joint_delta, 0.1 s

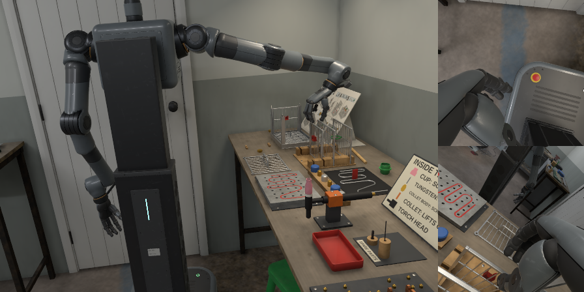R joints -11 72 12 44 96 -110 -146, 174 -709 1020, 0 0 -100, -12 99 0, 27, tips 17 25 123, 25 68 125, 6 69 125, -13 40 66. L joints -30 8 -17 63 26 -35 40, 69 200 611, -40 -65 -65, -47 -47 75, 96, tips 17 13 122, 29 -106 123, 6 -107 125, -18 -107 121. Torso joints 850. Base. Camera -1341 -319 1440, 95 3 -32, 1 -100 -7

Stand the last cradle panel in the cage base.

R537481472466473518481491t500503500i499494500m500495500r500500500 Lm500500500 B500500500
